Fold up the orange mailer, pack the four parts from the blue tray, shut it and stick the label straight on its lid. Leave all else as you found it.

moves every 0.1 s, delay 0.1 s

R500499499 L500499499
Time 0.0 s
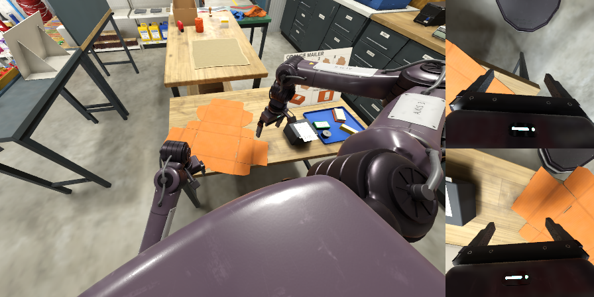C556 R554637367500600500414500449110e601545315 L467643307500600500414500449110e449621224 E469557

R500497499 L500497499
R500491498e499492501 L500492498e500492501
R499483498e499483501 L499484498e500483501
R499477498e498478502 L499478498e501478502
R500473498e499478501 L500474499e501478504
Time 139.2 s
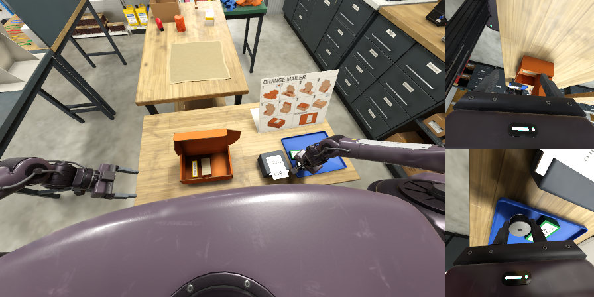C563 R603679320522596517438500579043e626557270 L413648287567574507477512596090e369549221 E491563

R494452498500498500500
R485458499500495500500
R470472499500490500500
R457485498500485499500
R447493497500482499500
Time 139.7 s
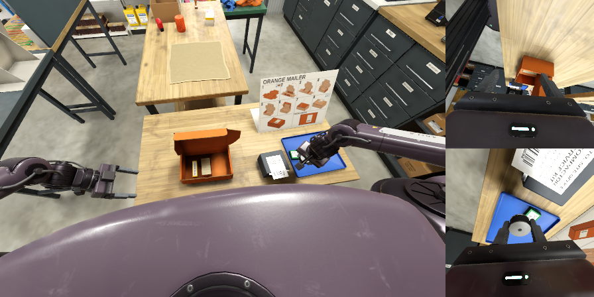C563 R591661319519596520428500569043e627552267 L413648288567574507477512597090e369549222 E491563

R442497497500480500500
R441498496500480500500
R442498495500480500500e482520535
R444498496500481501500e478518536
R444497497500481501500
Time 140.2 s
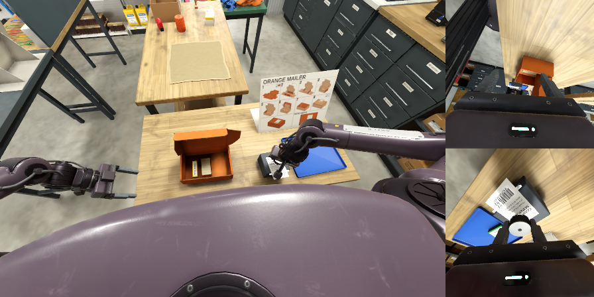C563 R559659318510596526407500537043e619562283 L413648287567574507477512597090e369549222 E491563

R442497495500480500500
R441497495500480500500
R442498495500480500500
R444499494500481500500e456517532
R445501493500481500500e454514529
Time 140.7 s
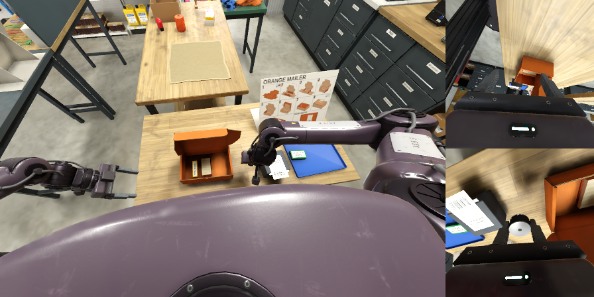C563 R527659315500596528400500500043e599574302 L414648287567574507477512597090e370549221 E491563

R445503491500482500500e453514524
R445506490500483501500e453514518
R449509489500485501500
R463519491500493500500
R477530495500503500500
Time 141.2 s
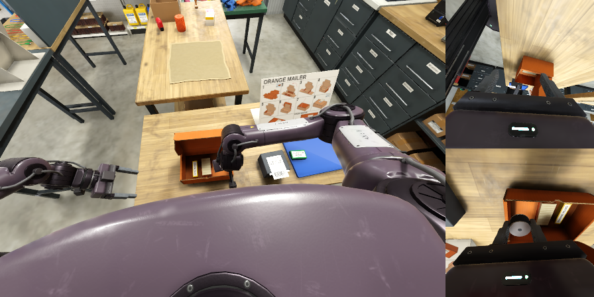C563 R499664311493596526404501473043e575582311 L414648287567574507477512597090e370549221 E491563

R491539497500510501500
R501543499501512501500e498524484
R505538499501509501500
R504529499
R503518500
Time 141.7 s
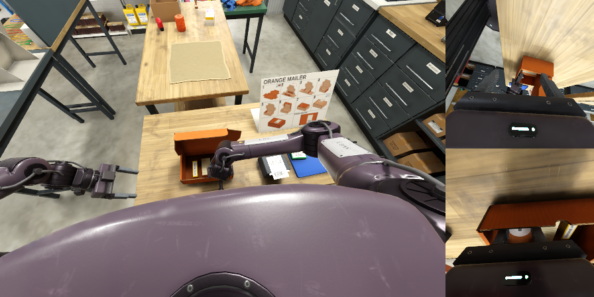C563 R497685310497596528401500487043e571592305 L414648287567574507477512597090e370549221 E491563

R502510499500501500511
hold
R501500499
hold
hold
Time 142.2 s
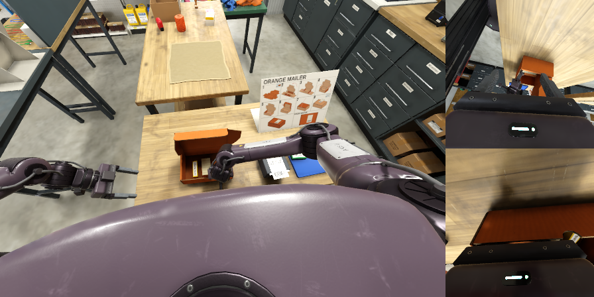C563 R497687310497596528401501488054e571593305 L414648287567574507477512597090e370549221 E491563

hold
R501498499
R501491499e504502497
R501481499500499500500e507504494
R500467499500495500500
R500455499500490500520
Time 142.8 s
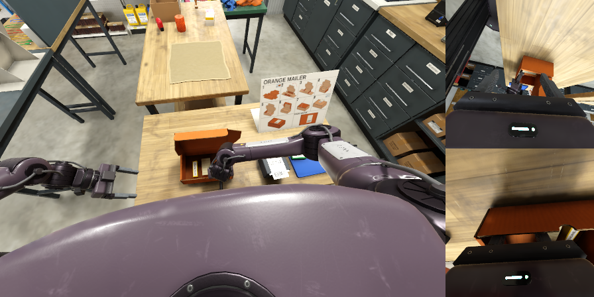C563 R497682310497596527401501487054e574594303 L414649287567574507477512597090e370549222 E491563

R504452501500486500500
R513457502500485500500
R529470505500490500500
R544483507500495500500e544477493
R553491508
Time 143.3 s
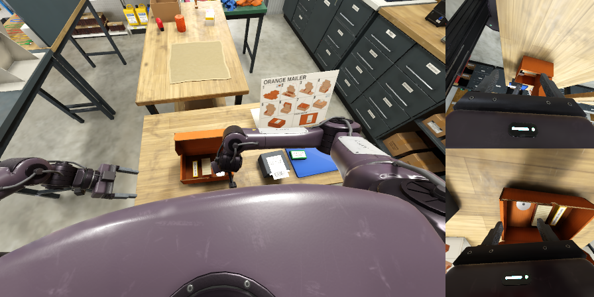C563 R506661312490596526406500466074e589584304 L414649287567574507477512597090e370549221 E491563

R557495509500498500500
R558498510500494500500
R556501511500488500500
R554503512500482500500
R553504513500478500500
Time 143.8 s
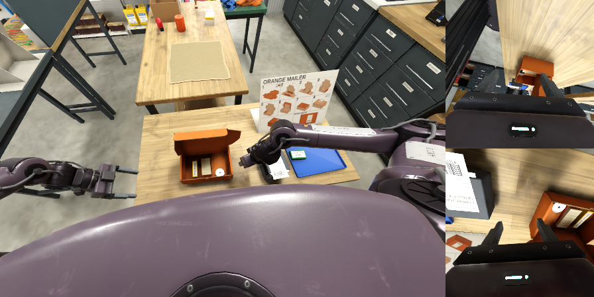C563 R535659318487596524412500453074e617567284 L413648287567574507477512597090e369549222 E491563

R554504514500476500500
R555505514500475500500
R556505513500475500500
R556505512500475500500
R554505512500475500500
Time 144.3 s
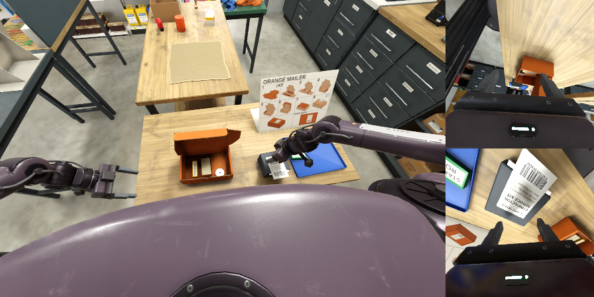C563 R565662326478596516442500419074e627554269 L413649287567574507477512597090e369549222 E491563

R553505512500476500500
R554505512500476500500
R554504513501475500500
R552504512501476500500
R548504510500479499500
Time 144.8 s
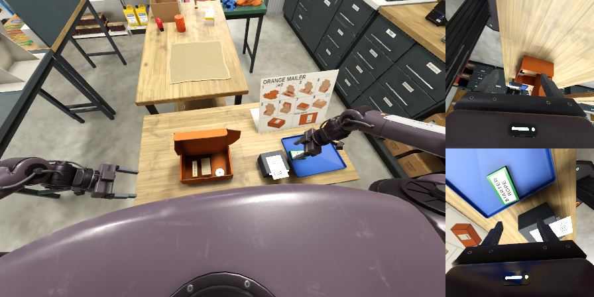C563 R595665333472596504485500401074e626555271 L413648287567574507477512597090e369549222 E491563

R536503508500484499500e493506517
R523502505500489500500
R511500502500494500500
R503500498500498499500
hold
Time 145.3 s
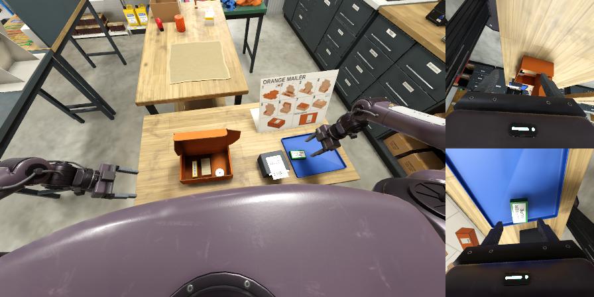C563 R609666336472596498507500400074e624557276 L413649287567574507477512597090e369549221 E491563

hold
R497508499
R495518499
R491529499500499500500
R489535499
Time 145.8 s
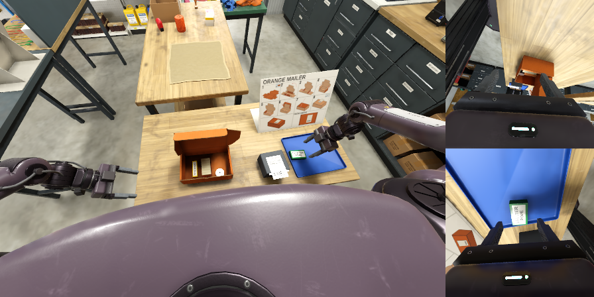C563 R608672336473596498507500400074e622561279 L413649287567574507477512597090e369549222 E491563

R490533498500499500500
R493526498
R495517499
R496510499
R498505499
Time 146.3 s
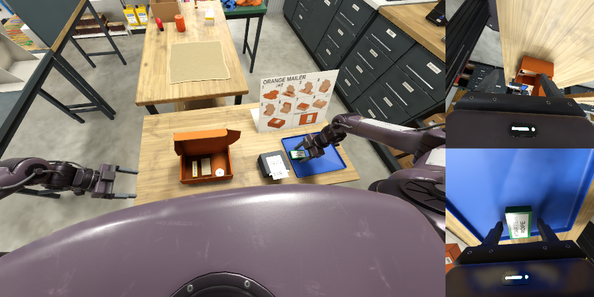C563 R604687336472596497509500400074e618568283 L413649287567574507477512597090e369549221 E491563

hold
hold
R500499499501500500460
hold
R500499499500500500500
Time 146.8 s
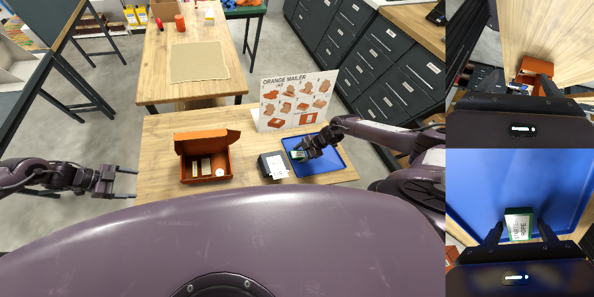C563 R603688336473596498509500400074e618568283 L413649287567574507477512597090e369549221 E491563

hold
hold
hold
hold
hold
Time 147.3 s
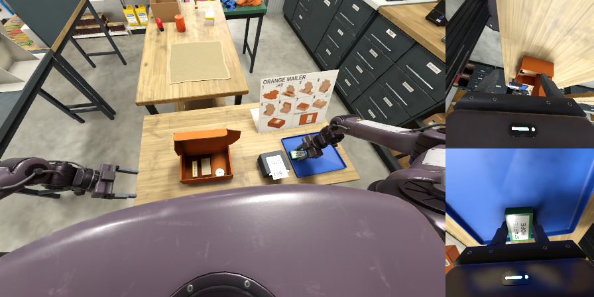C563 R603688336473596498509500400049e618568283 L413649287567574507477512597090e369549222 E491563

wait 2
R500491499
R500481499
R500467499
R499456498
R495453497500503500500
